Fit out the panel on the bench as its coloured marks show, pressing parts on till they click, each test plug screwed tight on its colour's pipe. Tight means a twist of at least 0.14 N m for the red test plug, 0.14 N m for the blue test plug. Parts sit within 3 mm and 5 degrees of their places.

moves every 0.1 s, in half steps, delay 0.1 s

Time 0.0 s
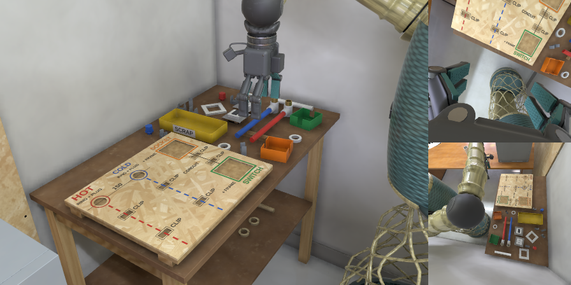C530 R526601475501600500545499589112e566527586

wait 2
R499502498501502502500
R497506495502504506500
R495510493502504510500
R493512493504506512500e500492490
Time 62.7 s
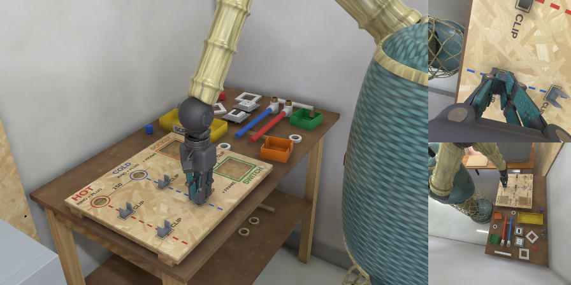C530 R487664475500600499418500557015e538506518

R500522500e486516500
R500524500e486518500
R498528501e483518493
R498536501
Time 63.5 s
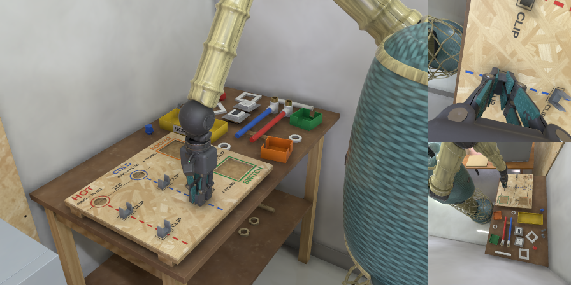C530 R488666475499600499418500557015e537507518

R500502500
R500496500
R500494500
hold
R501494502
hold
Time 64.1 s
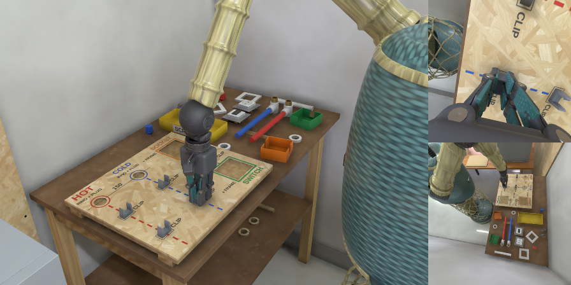C530 R488666475499600499418500557015e538507518

R501494502500500500513
hold
hold
hold
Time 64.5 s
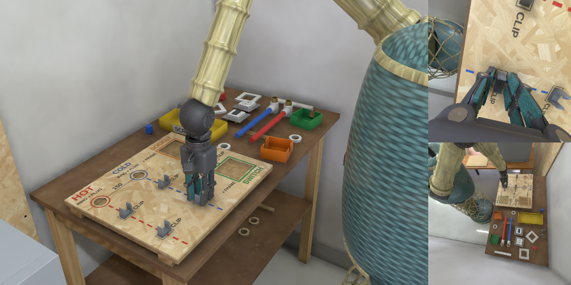C530 R488665475499600498418500557028e538506518

R499498498
R500480500
R500456507500502500500
R500436527501512502500
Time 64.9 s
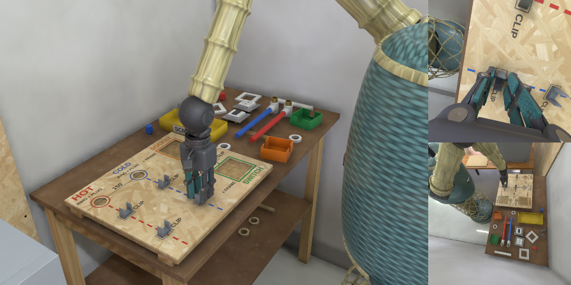C530 R488662476499600499418500557028e539505519

R496428549500522500506
R492446569500530500500e552478546
R493474583502534499500e538490540
R493492591502538499500e527496532
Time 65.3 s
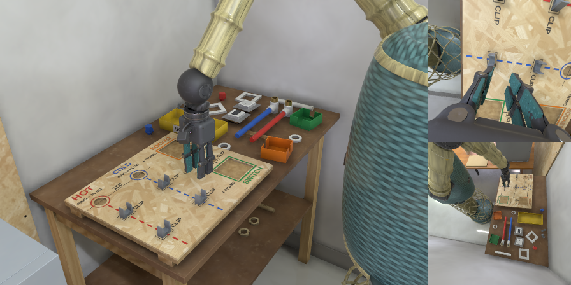C530 R486649490499600499431500573034e552498529

R490498590502538499500e521500527
R490498590503538500500e517500525
R492500589503538500500
R493500591503538500500
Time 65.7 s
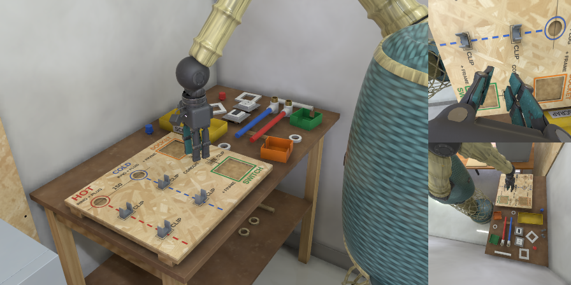C530 R484649507499600500452499588034e556498534

R493500591503538500500
R492498589503538500500
R491498587501538502500
R491500587501538502500
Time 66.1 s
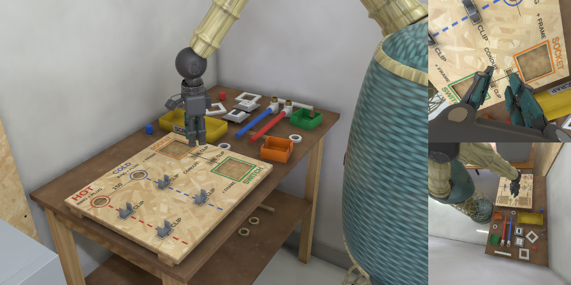C530 R482649529499600501483499598034e560499540

R492500589503536500500
R492500589503538500500e505510518
R492498589504538502500e507512520
R493500588504538502500
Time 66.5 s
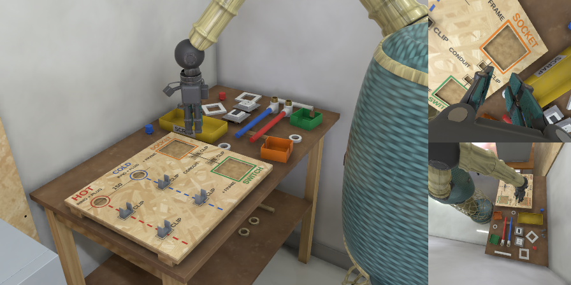C530 R480649549499600503511497599034e562502545

R492500589503538500500
R491500587501538502500
R491498587502536503500
R493498591504538502500
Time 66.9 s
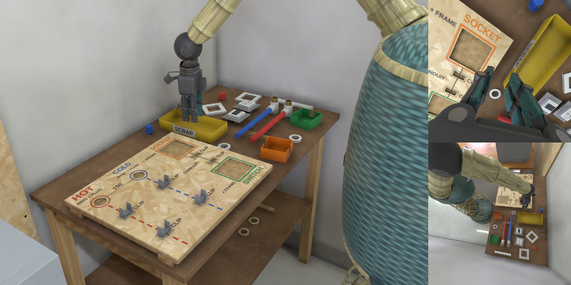C530 R478649566499600503536497593034e562505548

R492498589503538500500
R491500587501536502500
R491500587502536503500e497524524
R493500588502538503500
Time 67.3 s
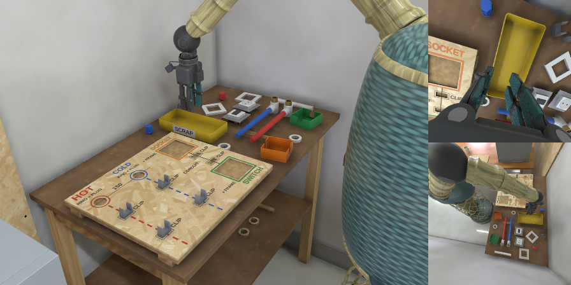C530 R476649588500600505563497578034e560511554

R492498589504538502500
R491498587504538502500
R491498587502538503500
R492498589502536503500
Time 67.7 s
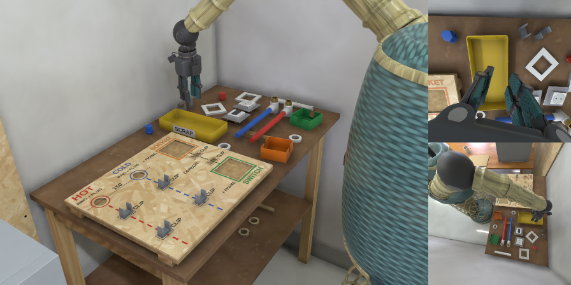C530 R474649607500600506583497556034e558517558

R493500591502538503500
R491500587502538503500
R490500586502536503500e487546524
R490506586504536502500e486554525
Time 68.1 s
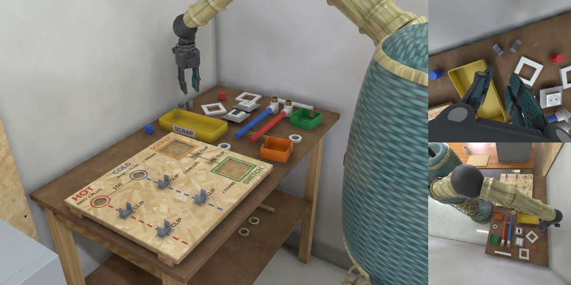C530 R473649625500600506594498534034e555524561

R492516586505536504500e480560524
R493542573502532503500
R493564556502524503500
R496566532502514503500
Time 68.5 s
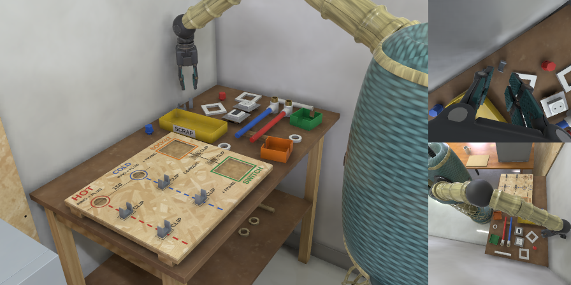C530 R471655642500600508600499509034e551538567

R498548511
R500522500
R500504497
hold
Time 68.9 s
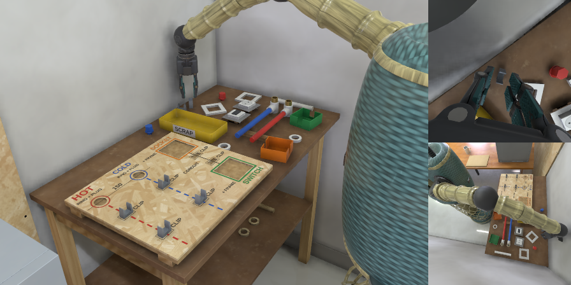C530 R471664645499600509600500505034e549547569

hold
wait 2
R500498497
R500498497
R500498497
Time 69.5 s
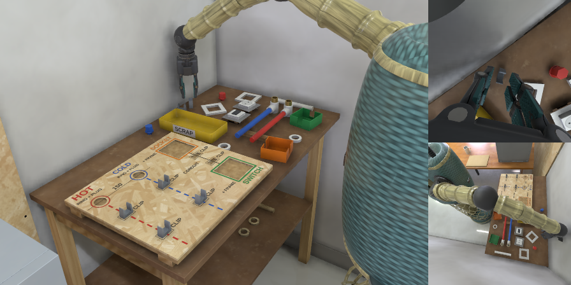C530 R471664645499600509600500505034e549547569

hold
hold
R504510502
R505524504500498500500
R505534504
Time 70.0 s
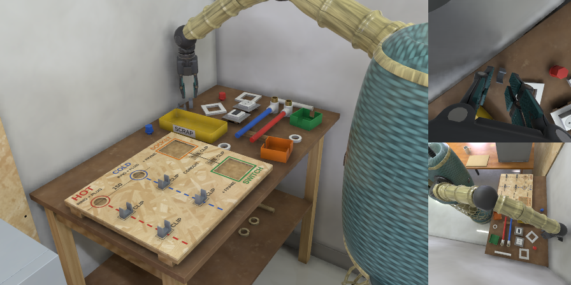C530 R471665645499600509600500505034e549547569

R501538502500498500500
R499534498
R499524498
R499512498
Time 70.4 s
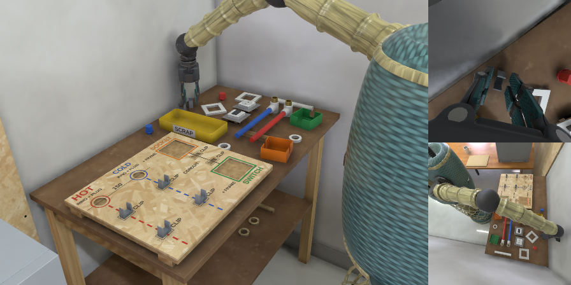C530 R472673645499600508600500507034e548552571

hold
hold
R502498499500500500466
hold
hold
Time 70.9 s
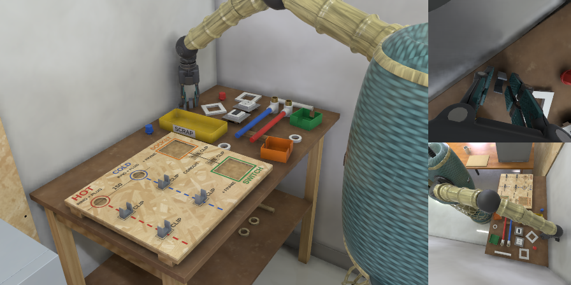C530 R472674645499600508600500507034e548553571

R499498498
hold
hold
hold
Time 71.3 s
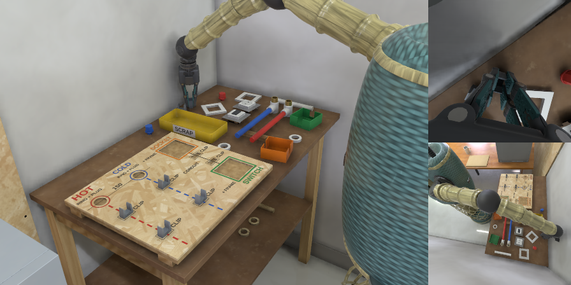C530 R472674645499600508600500507015e548553571

hold
R500476500
R500452497
R502424482500502500500
R505410462500506497500
